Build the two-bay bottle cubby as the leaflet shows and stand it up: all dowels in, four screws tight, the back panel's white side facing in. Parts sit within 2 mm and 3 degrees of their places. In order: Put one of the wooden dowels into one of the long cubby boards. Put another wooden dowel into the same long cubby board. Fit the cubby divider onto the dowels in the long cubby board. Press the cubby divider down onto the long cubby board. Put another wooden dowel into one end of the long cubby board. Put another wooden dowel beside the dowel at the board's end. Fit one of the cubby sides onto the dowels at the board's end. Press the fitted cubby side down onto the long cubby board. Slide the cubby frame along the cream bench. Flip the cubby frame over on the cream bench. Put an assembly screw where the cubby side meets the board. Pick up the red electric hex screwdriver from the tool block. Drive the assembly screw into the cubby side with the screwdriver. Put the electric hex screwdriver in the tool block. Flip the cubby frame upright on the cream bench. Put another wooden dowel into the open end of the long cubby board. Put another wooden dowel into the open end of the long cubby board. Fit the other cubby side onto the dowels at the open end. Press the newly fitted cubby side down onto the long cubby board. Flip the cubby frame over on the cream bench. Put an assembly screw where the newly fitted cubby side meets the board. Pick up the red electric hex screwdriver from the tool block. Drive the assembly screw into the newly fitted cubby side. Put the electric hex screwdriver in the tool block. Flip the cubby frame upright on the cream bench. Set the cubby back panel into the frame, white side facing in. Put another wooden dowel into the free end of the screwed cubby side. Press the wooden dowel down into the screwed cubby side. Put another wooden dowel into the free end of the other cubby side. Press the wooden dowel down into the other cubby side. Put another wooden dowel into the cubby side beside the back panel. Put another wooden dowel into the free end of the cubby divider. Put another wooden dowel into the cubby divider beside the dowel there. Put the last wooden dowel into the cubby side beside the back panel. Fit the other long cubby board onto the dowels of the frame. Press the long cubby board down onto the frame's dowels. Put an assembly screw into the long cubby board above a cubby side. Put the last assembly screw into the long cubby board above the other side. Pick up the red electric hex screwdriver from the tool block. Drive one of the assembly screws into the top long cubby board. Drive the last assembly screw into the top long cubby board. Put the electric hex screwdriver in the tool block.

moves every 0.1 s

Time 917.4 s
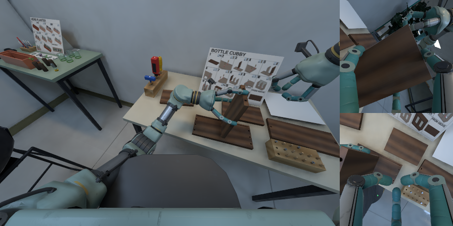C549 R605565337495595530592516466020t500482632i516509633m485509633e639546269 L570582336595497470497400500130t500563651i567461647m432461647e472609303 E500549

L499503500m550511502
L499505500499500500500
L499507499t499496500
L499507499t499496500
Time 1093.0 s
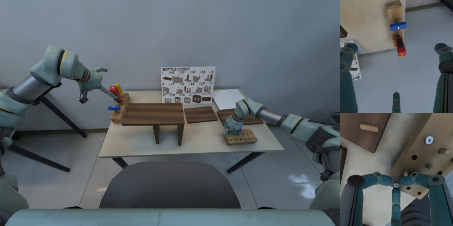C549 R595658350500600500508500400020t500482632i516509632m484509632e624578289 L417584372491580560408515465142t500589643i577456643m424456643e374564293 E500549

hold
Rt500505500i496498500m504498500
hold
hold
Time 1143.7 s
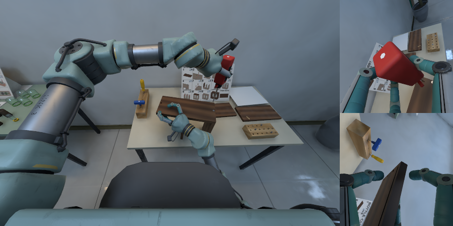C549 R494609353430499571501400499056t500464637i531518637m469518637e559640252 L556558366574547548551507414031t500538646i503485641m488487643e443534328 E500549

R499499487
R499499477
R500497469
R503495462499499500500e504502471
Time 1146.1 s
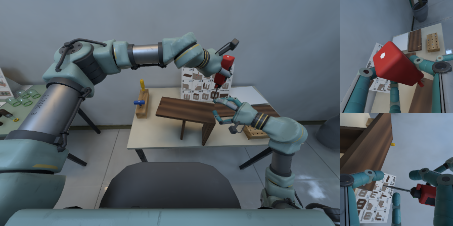C549 R556587344434520572519411542056t500464637i531518637m469518637e597629255 L556558366574547548551507414031t500538646i504485641m488487643e442535328 E500549

R546492512491503503500
R544494512491503504500
R544495512491503504500
R544496512491504504500
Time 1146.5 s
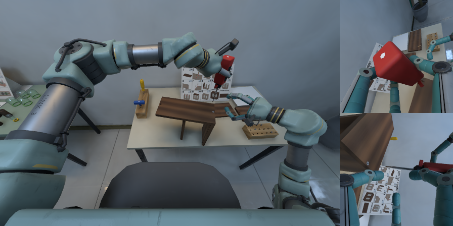C549 R570586348435524572524417550056t500464637i531518637m469518637e605623257 L556558366574547548551507414031t500538646i504485641m488487643e442535328 E500549

R545497513491504503500
R545499513491504503500
R545501514491504503500
R544503514491504504500
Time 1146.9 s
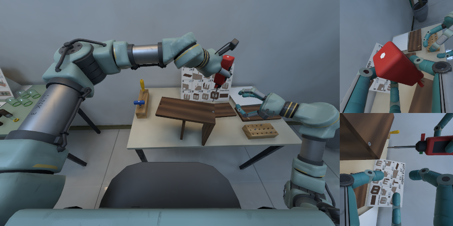C549 R585586352437529572530423557056t500464637i531518637m469518637e612617259 L555558366574547548551507414031t500538646i504485641m488487643e442535328 E500549

R543505513490505504500
R541508513490505504500
R539511512490505504500
R536516511490505504500
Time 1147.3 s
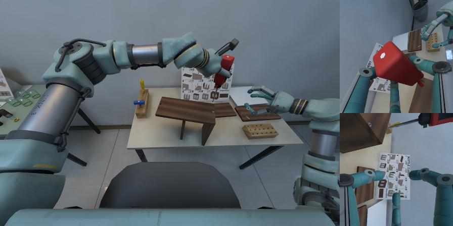C549 R598590357439534571536432563056t500464637i531518637m469518637e617612260 L555558366574547548551507414031t500538646i504485641m488487643e442535328 E500549

R531520510490505504500
R525525508491505503500
R518527506492505503500
R511521503
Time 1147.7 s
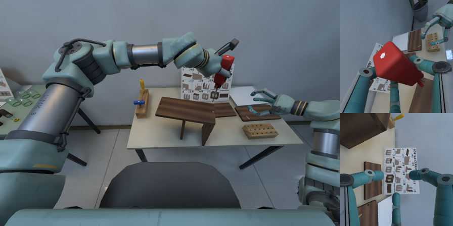C549 R606598359441538571542440568056t500464637i531518637m469518637e619610260 L555558366574547548551507414031t500538646i504485641m488487643e442535328 E500549

R504512500497502501500
hold
hold
R499498499
hold
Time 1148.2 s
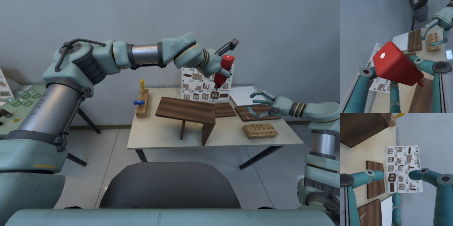C549 R607600360441539571543441568056t500464637i531518637m469518637e619610260 L555558366574547548551507414031t500538646i504485641m488487643e442535328 E500549

B501500499
B507496490
B517489473
B528481455
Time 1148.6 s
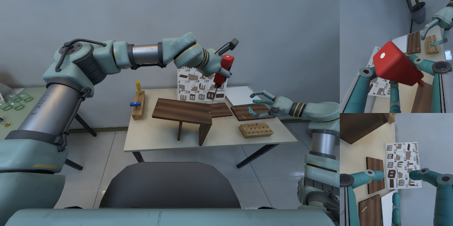C549 R608599361442539571543441568056t500464637i531518637m469518637e620610262 L556557366575546548551508414031t500538646i504485641m488487643e441535328 E500549

B536475442
B539472436
B538473438
B533477447
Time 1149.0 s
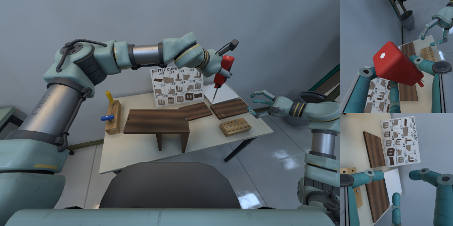C549 R607601359441539571544442569056t500464637i531518637m469518637e616610258 L556559365574548548551507414031t500538646i504485641m488487643e438535323 E500549

B523484462
B511492481
hold
hold
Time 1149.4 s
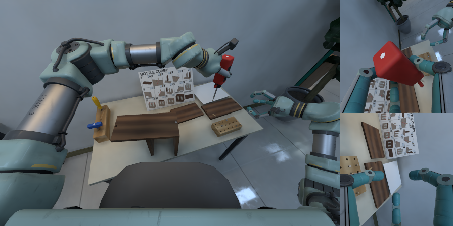C549 R606600359441539571543441568056t500464637i531518637m469518637e618610259 L554558365574547548551508414031t500538646i504485641m488487643e440534328 E500549

hold
hold
hold
hold
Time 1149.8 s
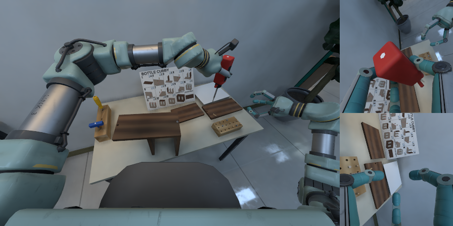C549 R607600360441539571543441568056t500464637i531518637m469518637e619610260 L556558366574547548551507414031t500538646i504485641m488487643e442535328 E500549

hold
hold
R497497497
hold
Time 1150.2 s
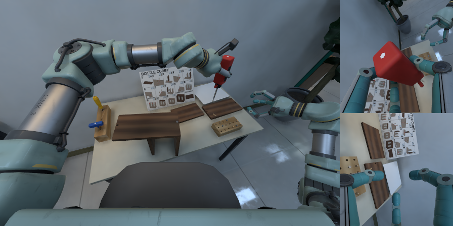C549 R607600360441539571543441568056t500464637i531518637m469518637e619610260 L555558366574547548551507414031t500538646i504485641m488487643e442535329 E500549

hold
hold
hold
L491501505498496501500
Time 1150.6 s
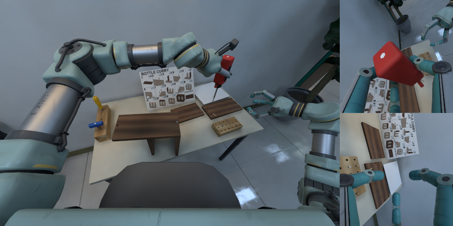C549 R607600360441539571543441568056t500464637i531518637m469518637e619610259 L555558366574547548551507414031t500538646i504485641m488487643e441535328 E500549

L484504512497493502500
L476509519495489504500
L473514522494487504500
L471517523494486505500
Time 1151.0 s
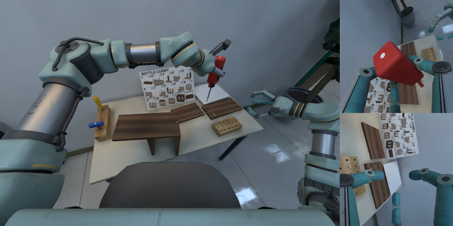C549 R607600360441539571543441568056t500464637i531518637m469518637e619610260 L549562372567552553560505420031t500538646i504485641m488487643e440534328 E500549

L470518523494485505500
L469518522494485505500
L468518521494485504500
L466518520494485504500
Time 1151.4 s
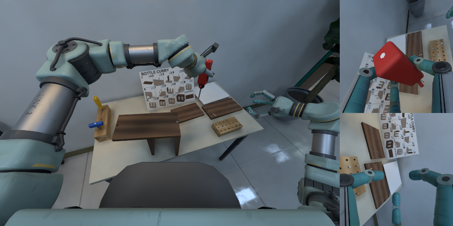C549 R607600360441539571543441568056t500464637i531518637m469518637e619610260 L539568380555559559572504430031t500538646i504485641m488487643e438534328 E500549

L464519520494484504500
L460520520494483504500
L459521520494482504500
L459520519494482504500
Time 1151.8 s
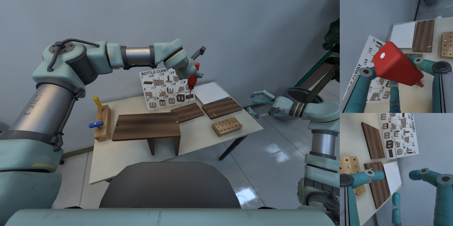C549 R607600360441539571543441568056t500464637i531518637m469518637e619610259 L527576387541565564583503444031t500538646i504485641m488487643e436534328 E500549

L460519517495483504500
L459518515495483504500
L457517515495483505500
L454518514495481505500
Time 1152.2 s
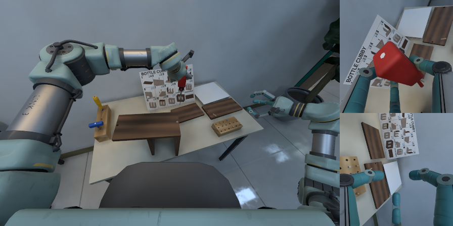C549 R607600360441539571543441568056t500464637i531518637m469518637e619610259 L514582393525571566592505460031t500538646i504485641m488487643e434535328 E500549

L452518513496481505500
L453517511496481504500
L455515510497482503500
L453515509497481504500
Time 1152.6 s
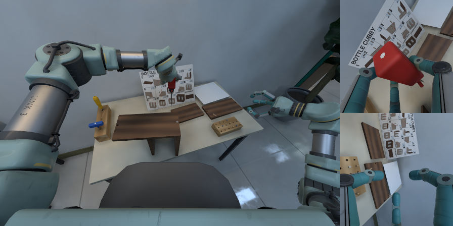C549 R607600360441539571543441568056t500464637i531518637m469518637e619610259 L499588397508574567598508479031t500538646i504485641m488487643e431535327 E500549

L450515508497480504500
L450515506497480504500
L451513505498481504500
L451513503498481504500
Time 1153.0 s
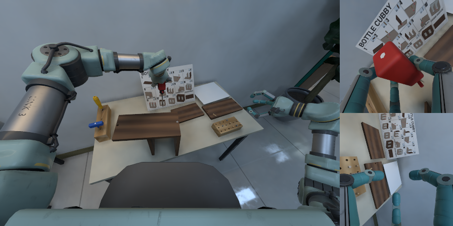C549 R607600360441539571543441568056t500464637i531518637m469518637e619610259 L484594400491576564599512500031t500538646i504485641m488487643e429535327 E500549

L450512502498480504500
L448512500499479504500
L448511499499479504500
L450510498499480504500
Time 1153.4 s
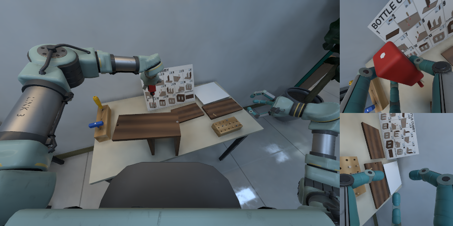C549 R607600360441539571543441568056t500464637i531518637m469518637e619610259 L468598400474576559596516522031t500538646i504485641m488487643e427535326 E500549

L451508497500481504500
L450508495500480505500
L447507493501479505500
L448507492501478505500
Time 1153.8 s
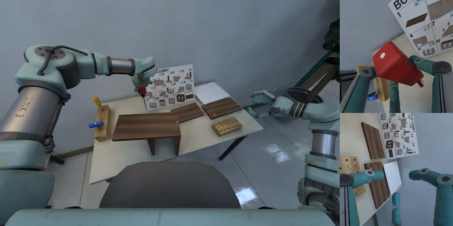C549 R607600360441539571543441568056t500464637i531518637m469518637e619610259 L451601399458574552588521542031t500538646i504485641m488487643e424536326 E500549

L450506491501479505500
L452505490502480505500
L453504488502480505500
L451503487503479505500
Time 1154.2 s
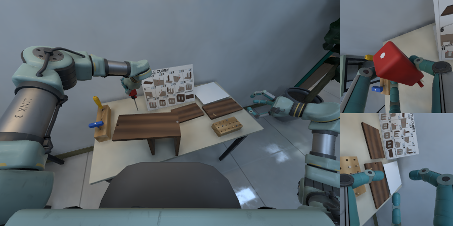C549 R607600360441539571543441568056t500464637i531518637m469518637e619610259 L436604397443571542576525561031t500538646i504485641m488487643e422536325 E500549

L450502485503478505500
L451502485503479506500
L453501484503480506500
L455501483504481506500e492509499
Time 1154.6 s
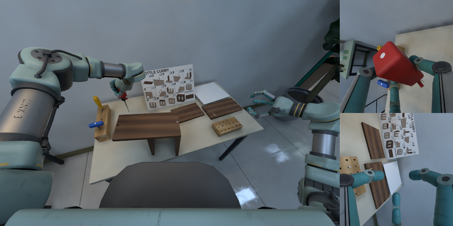C549 R607600360441539571543441568056t500464637i531518637m469518637e620610259 L421605392431565530558526577031t500538646i504485641m488487643e419537325 E500549

L457500482504481506500
L457500480505480506500
L457499480505480507500
L457498478506479507500
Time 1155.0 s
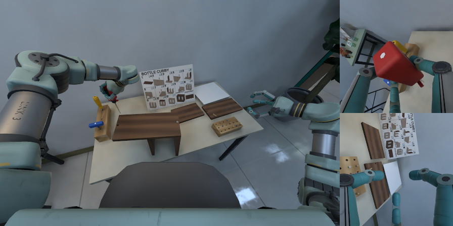C549 R607600360441539571543441568056t500464637i531518637m469518637e620610259 L407605386421559517539525589031t500538646i504485641m488487643e416539324 E500549

L459498478506480508500
L460498477506480508500
L462498477506481508500
L464498477506481508500
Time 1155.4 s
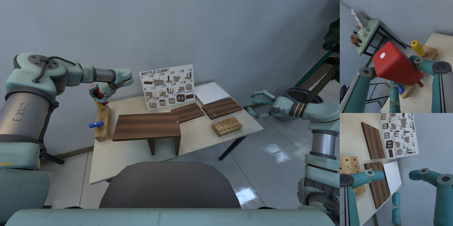C549 R607600360441539571543441568056t500464637i531518637m469518637e620610259 L394605379414551503517522596031t500538646i504485641m488487643e414540323 E500549

L466498477506482507500
L469500478506483507500
L473502480506486507500
L482502486504490505500
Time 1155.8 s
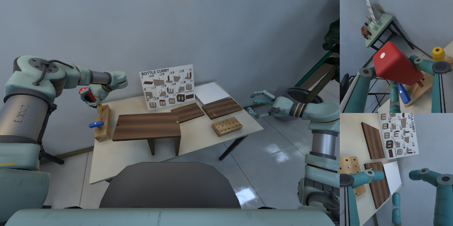C549 R607600360441539571543441568056t500464637i531518637m469518637e620610259 L385605373411545491498516599031t500538646i504485641m488487643e412542323 E500549

L490501491
hold
hold
hold
L500505499501499500500
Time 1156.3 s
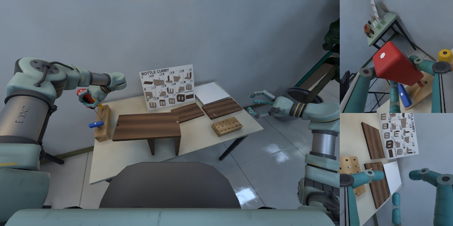C549 R607600360441539571543441568056t500464637i531518637m469518637e620610259 L383606372411544488494515599031t500538646i504485641m488487643e411543323 E500549

L499512499502499501500
L500516499
L500516499
L500516499501500500500
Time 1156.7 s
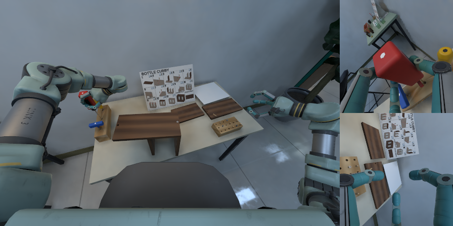C549 R607600360441539571543441568056t500464637i531518637m469518637e620610259 L383610372410543488493514599031t500538646i504485641m488487643e413546323 E500549

L500517499
L500522499
L500526499
L499530499
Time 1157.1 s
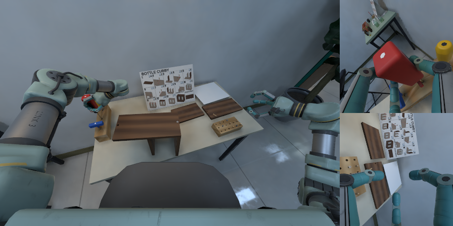C549 R607600360441539571543441568056t500464637i531518637m469518637e620610259 L383617372411543488493513599031t500538646i504485641m488487643e414552324 E500549

L499529498
L499525498
L500518498
L500510499
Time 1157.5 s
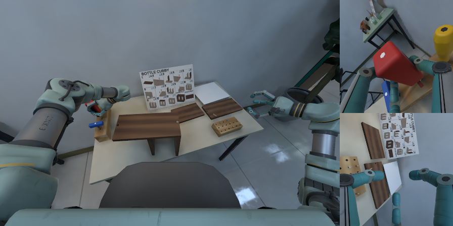C549 R607600360441539571543441568056t500464637i531518637m469518637e620610259 L383626372411543488493513599031t500538646i504485641m488487643e416559324 E500549

L500504499
hold
hold
hold
L499499498t500463483i497521492m514523485
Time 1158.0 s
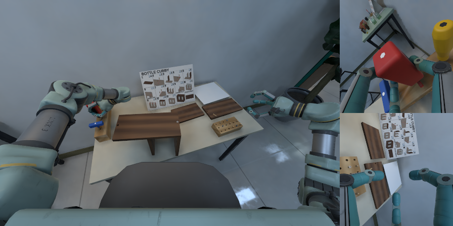C549 R607600360441539571543441568056t500464637i531518637m469518637e620610259 L383627372411543488493513599031t500538646i504485641m488487643e416561324 E500549

Lt500486496i498505498m505507496
L499498498t500501500i501500500m499500500
Lt500502500i502500500m498499500
Lt500503500i504500500m496499500
Lt500503500i505499501m496498500
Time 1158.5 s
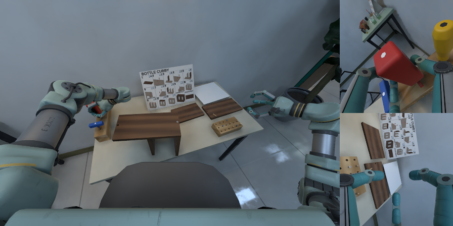C549 R607600360441539571543441568056t500464637i531518637m469518637e620610259 L383627372411543488493513599036t500541646i505483640m487486643e416561324 E500549

Lt500512500i526489505m480492503
Lt500522499i543486504m472489503
Lt500515500i534491504m475490503
Lt500505500i519497501m484494501
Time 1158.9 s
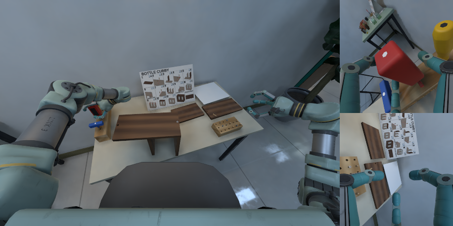C549 R607600360441539571543441568056t500464637i531518637m469518637e620610260 L383627372411543488493513599085t500560646i539473646m463476646e416561324 E500549

Lt500495500
Lt500493501i501501501
Lt500494500m498500500
Li501501500
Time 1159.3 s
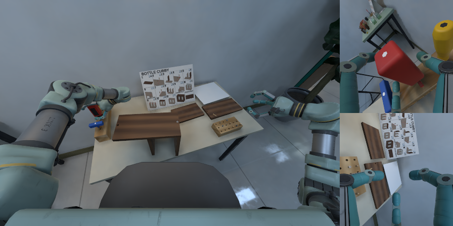C549 R607600360441539571543441568056t500464637i531518637m469518637e620610260 L383627372411543488493513599089t500553647i545473647m456474647e416561324 E500549

hold
hold
L507495500
L515490501
L526484503
